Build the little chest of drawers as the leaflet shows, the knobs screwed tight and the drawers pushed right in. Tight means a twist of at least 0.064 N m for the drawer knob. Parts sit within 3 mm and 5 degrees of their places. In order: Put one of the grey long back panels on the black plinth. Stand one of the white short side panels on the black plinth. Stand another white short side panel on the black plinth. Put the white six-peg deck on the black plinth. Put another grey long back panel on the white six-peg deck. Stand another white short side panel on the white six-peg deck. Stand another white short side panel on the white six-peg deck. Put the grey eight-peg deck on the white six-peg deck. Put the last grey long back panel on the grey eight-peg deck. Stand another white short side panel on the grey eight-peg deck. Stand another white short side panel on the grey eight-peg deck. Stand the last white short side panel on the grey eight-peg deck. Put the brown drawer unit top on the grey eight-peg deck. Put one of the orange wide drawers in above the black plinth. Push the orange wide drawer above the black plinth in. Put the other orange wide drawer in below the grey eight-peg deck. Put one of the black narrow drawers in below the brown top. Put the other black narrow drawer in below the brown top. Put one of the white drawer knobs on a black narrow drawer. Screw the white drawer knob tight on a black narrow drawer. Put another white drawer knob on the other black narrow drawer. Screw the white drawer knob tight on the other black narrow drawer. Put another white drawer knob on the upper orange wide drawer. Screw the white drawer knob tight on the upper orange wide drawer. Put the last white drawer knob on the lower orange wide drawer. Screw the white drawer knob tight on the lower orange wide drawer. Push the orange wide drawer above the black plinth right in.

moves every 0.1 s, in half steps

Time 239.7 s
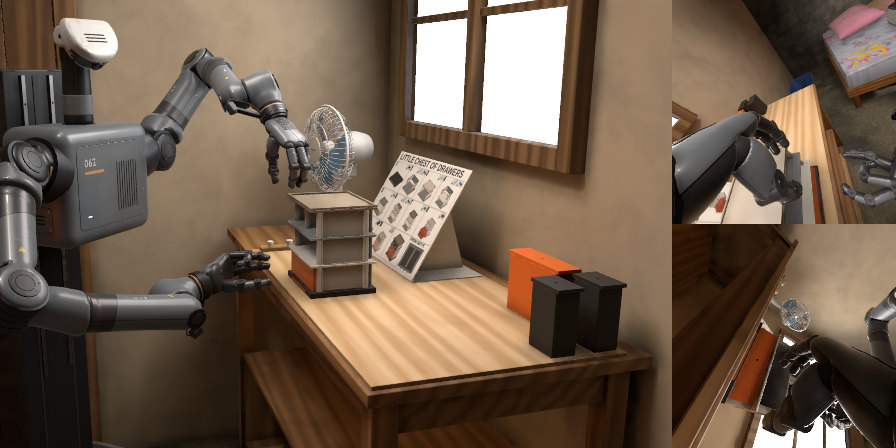C512 R461603631599493508491474596070t517504623i528590624m506590625r487540567e365588535 L473554646500600502432499573050t517487623i527420624m506420624r487460567e411496742

R485480427519532508500
R496480434518532510500
R507480442516534510500
R512480447516534510500
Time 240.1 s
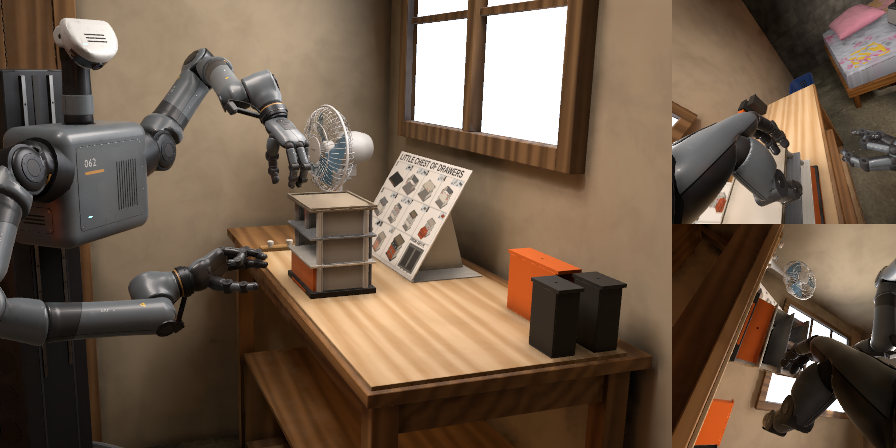C512 R459599616599502484516462591070t517504623i528590624m506590625r487540567e347595538 L473554646500600502432499573050t517487623i527420624m506420624r487460567e411496742

R515480450516532510500
R519480451516532510500
R522480454516532512500
R526480455517532514500
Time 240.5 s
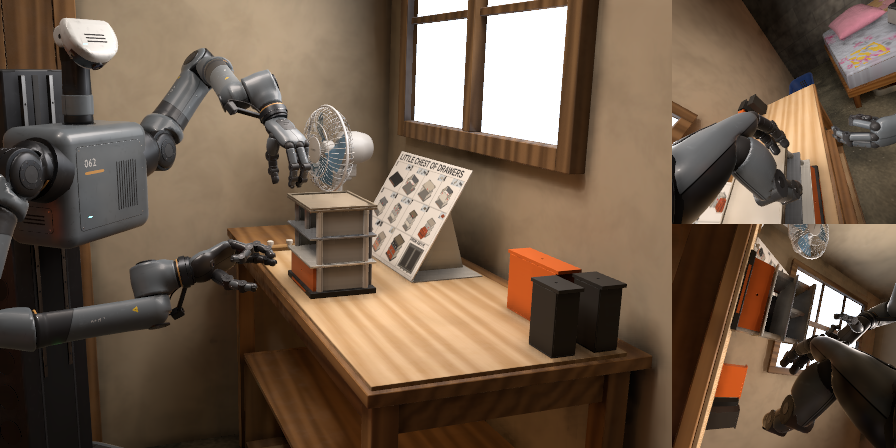C512 R463595604592513463539454580070t517504623i528590624m506590625r487540567e338605551 L473554646500600502432499573050t517487623i527420624m506420624r487460567e411496742

R528480455517532514500
R530480457517532514500
R533478460517532516500
R533478460517530516500
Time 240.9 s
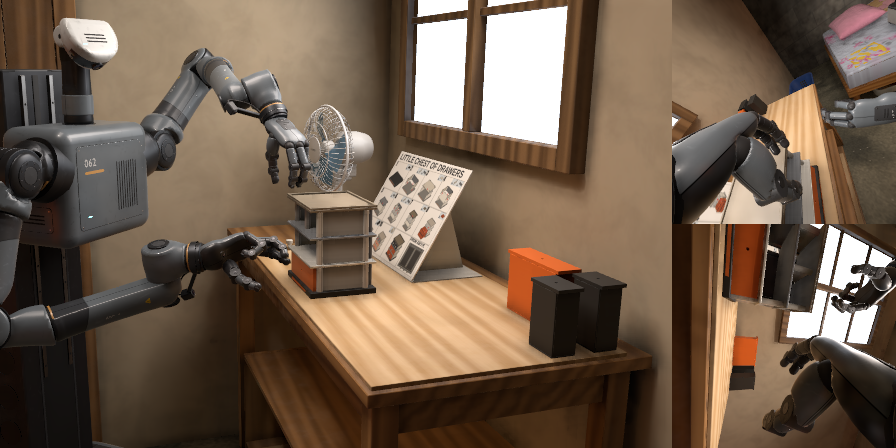C512 R468592595581527447558450564070t517504623i528590624m506590625r487540567e342612563 L473554646500600502432499573050t517487623i527420624m506420624r487460567e411496742

R533478460518528518500
R534478458520526519500e569506521
R536478459520526521500
R536476457520524521500
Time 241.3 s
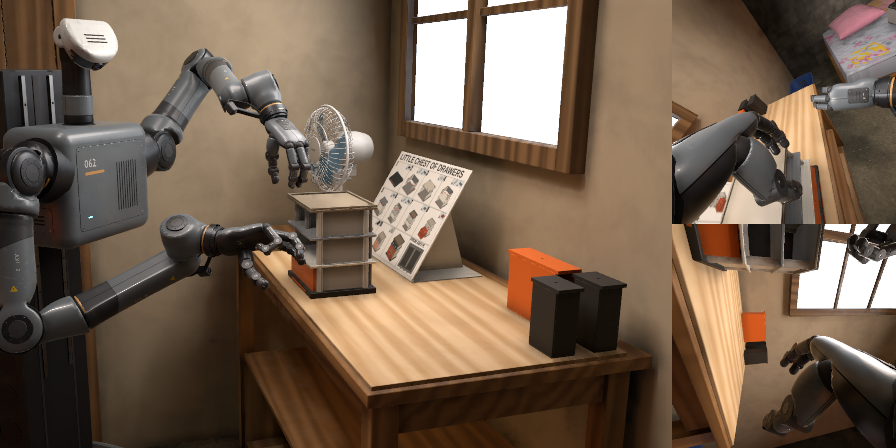C512 R475587584562547437578452541070t517504623i528590624m506590625r487540567e355613568 L473554646500600502432499573050t517487623i527420624m506420624r487460567e411496742

R536476459522522521500
R538476459524520522500e582480508
R540476460524518522500e587464478
R544476458524516522500e587454466
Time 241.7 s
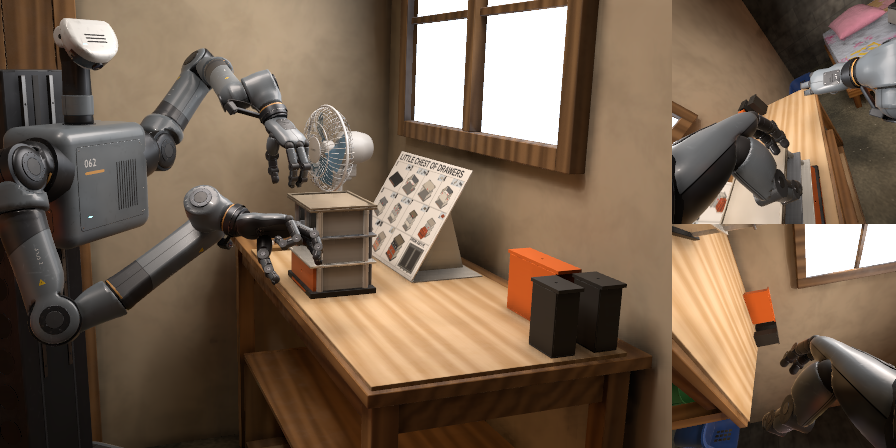C512 R483583575543566439590461520070t517504623i528590624m506590625r487540567e373609569 L473554646500600502432499573050t517487623i527420624m506420624r487460567e411496742

R546476459526514522500e582454483
R547476461528512522500e576450488
R553476464530508521500e573444483
R559476466531506519500e572440489
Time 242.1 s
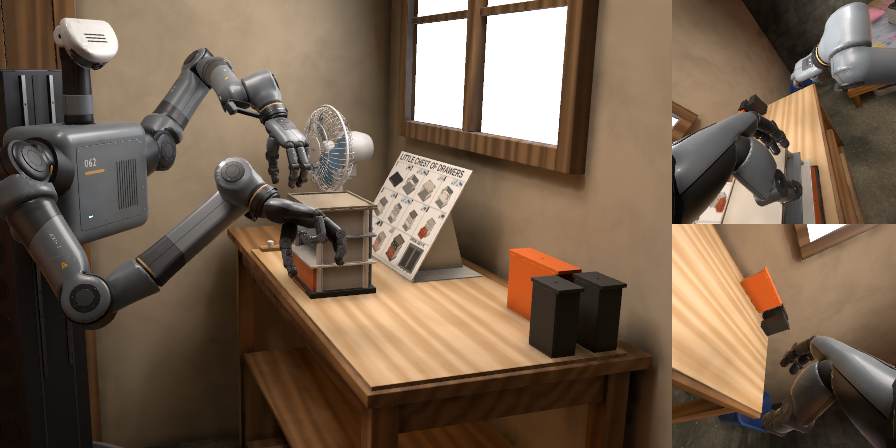C512 R493579567525584451596474505070t517504623i528590624m506590625r487540567e390598565 L473554646500600502432499573050t517487623i527420624m506420624r487460567e411496742

R566478469531504519500e570430487
R573478475531502519500e568422488
R582478481532498515500e569418503
R588480491532496513500e564408506
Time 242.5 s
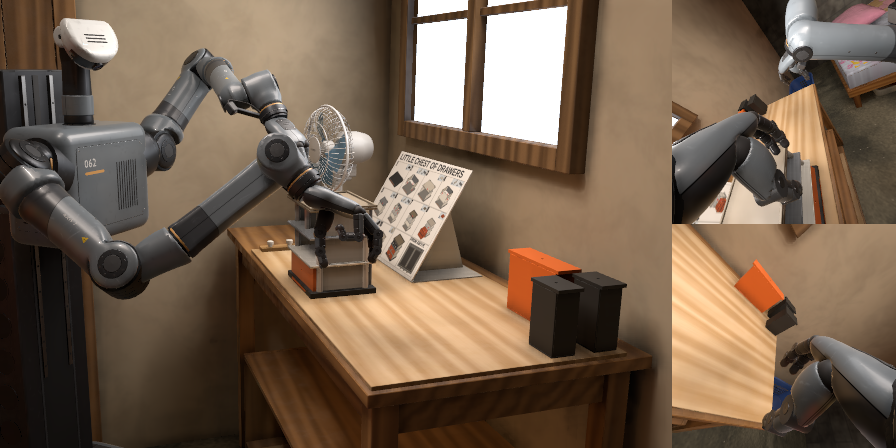C512 R508575562511595472599489499070t517504623i528590624m506590625r487540567e406581564 L473554646500600502432499573050t517487623i527420624m506420624r487460567e411496742

R590482493532494513500e560394505
R586482490530494511500e555384512
R573486493525496508500e543386518
R555488494520498504500
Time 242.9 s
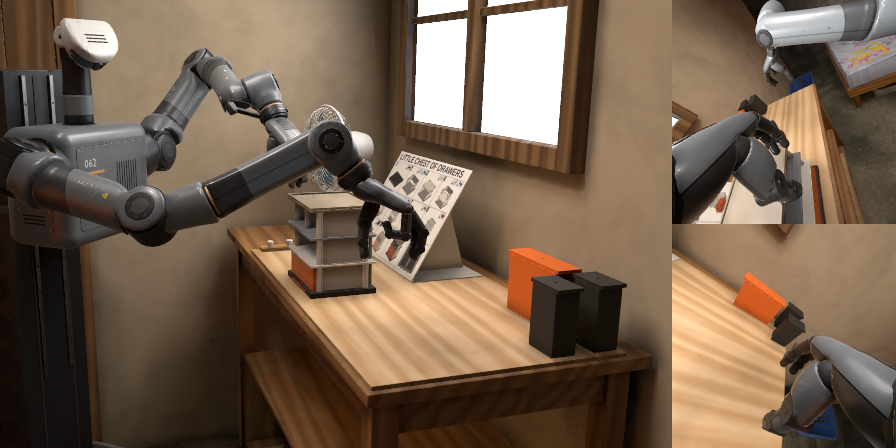C512 R526571561501600495600499502070t517504623i528590624m506590625r487540567e418556567 L473554646500600502432499573050t517487623i527420624m506420624r487460567e411496742

R530492492510500500500
hold
R503500497500500498500
hold
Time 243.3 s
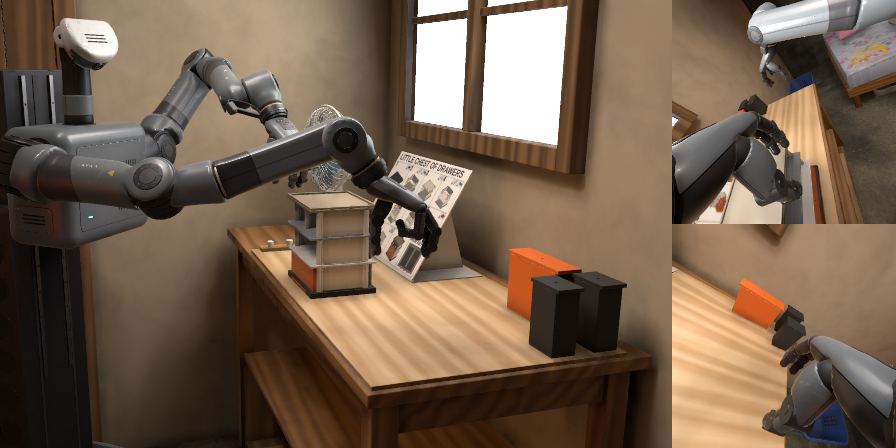C512 R529570561500600500600500502070t517504623i528590624m506590625r487540567e420547570 L473554646500600502432499573050t517487623i527420624m506420624r487460567e411496742

hold
R500502500
B507500505
B522500516
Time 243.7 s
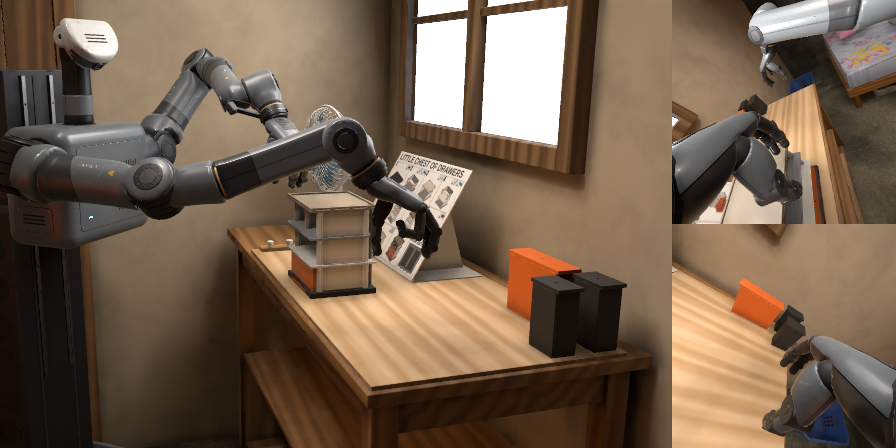C512 R530570561501600500600499502070t517504623i528590624m506590625r487540567e421547570 L473554647500600502431499573050t517487623i527420624m506420624r487460567e412496742

B537501527
R512510501 B546501535
L510506502 B548502535
B542501530
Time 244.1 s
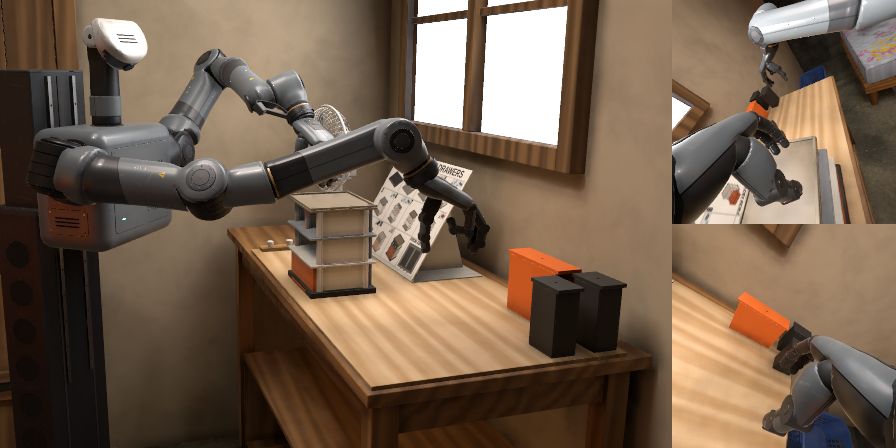C512 R556571572500600500599500512070t517504623i528590624m506590625r487540567e446547571 L491555652500600502425499566050t517487623i527420624m506420624r487460567e420496741

B528501520
R493494496 L492494498
L490494498 B502500501
B501500498
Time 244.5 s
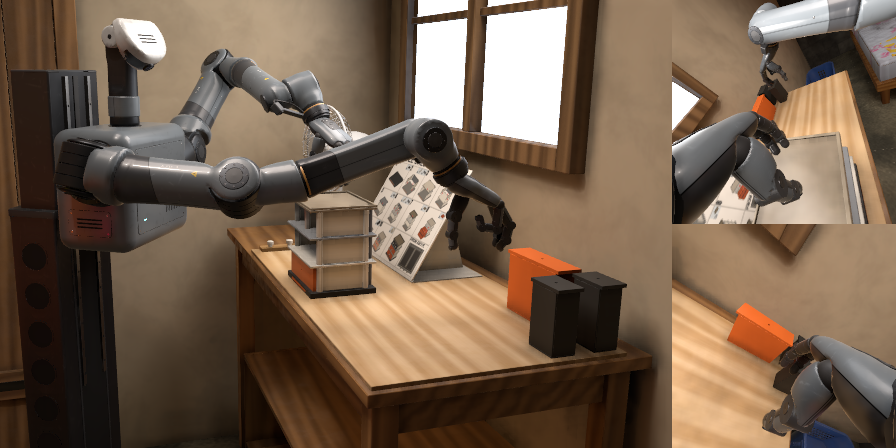C512 R565571577500600500599500515070t517504623i528590624m506590625r487540567e455547572 L497554655500600502422499563050t517487623i527420624m506420624r487460567e423496741

B502500500
B503500502
B504500504
R498498502 B505500505
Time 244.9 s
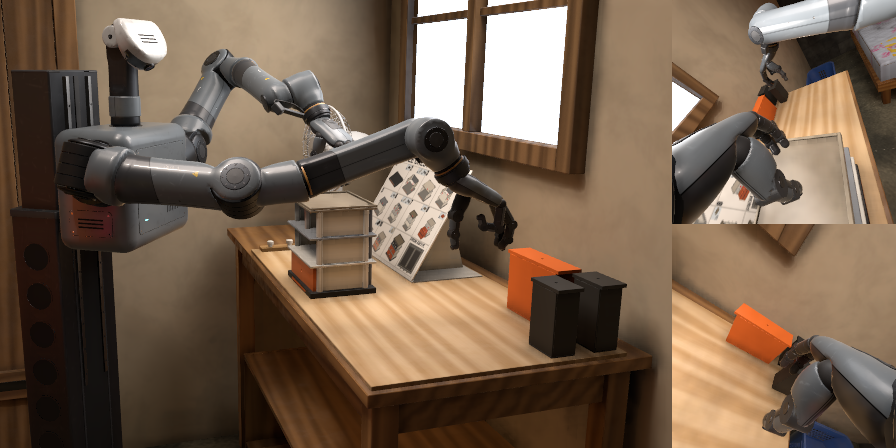C512 R567571577500600500599500516070t517504623i528590624m506590625r487540567e457547572 L499554655500600502422499563050t517487623i527420624m506420624r487460567e424496741

B506500505
B507500505
B507500506
B508500506
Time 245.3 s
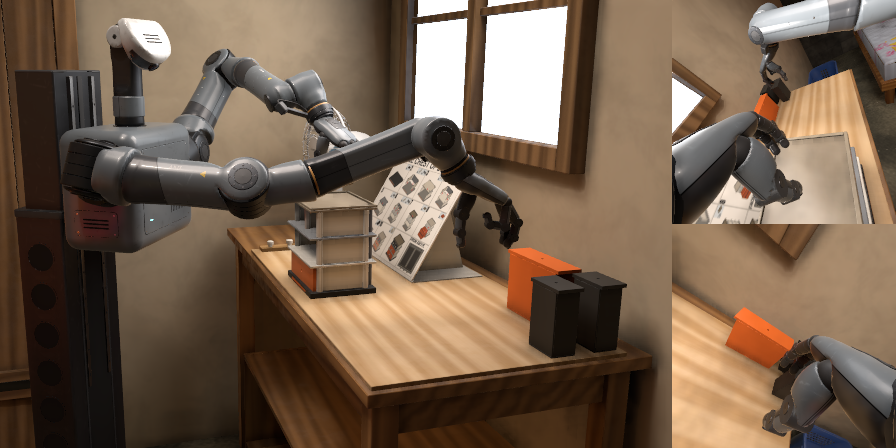C512 R570570580500600500599500517070t517504623i528590624m506590625r487540567e460547573 L501554656500600502421499562050t517487623i527420624m506420624r487460567e426496741

B509500507
B509500507
B509500507
B510500507
